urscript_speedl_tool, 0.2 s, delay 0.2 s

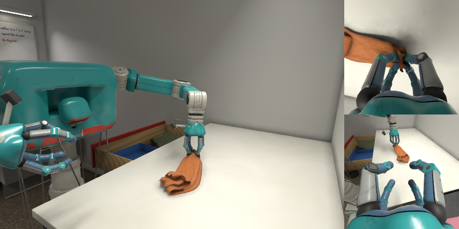R -226 168 429, 70 28 65, 34 67 -66, 50, tips 0 -32 123, 31 0 123, 0 31 123, -31 0 124. L 92 331 805, -3 99 -10, -48 8 87, 8, tips 0 11 121, 9 0 120, 0 -10 120, -10 0 120. Base. Camera 1177, 0 21 98, 100 -2 0

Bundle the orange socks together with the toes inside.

speedl(in_tool([0.000, 0.000, 0.000, 0.00, 0.00, 0.00]), a=5) # right
rq_move(155) # right
set_thumb([0.000, 0.000, 0.000]) # right
set_index([0.000, 0.000, 0.000]) # right
set_middle([0.000, 0.000, 0.000]) # right
set_ring([0.000, 0.000, 0.000]) # right
speedl(in_tool([0.055, -0.056, -0.101, 0.02, 0.00, 0.16]), a=5) # left
rq_move(255) # left
set_thumb([0.000, 0.000, 0.000]) # left
set_index([0.000, 0.000, 0.000]) # left
set_middle([0.000, 0.000, 0.000]) # left
set_ring([0.000, 0.000, 0.000]) # left
set_base([0.000, 0.000, 0.00])
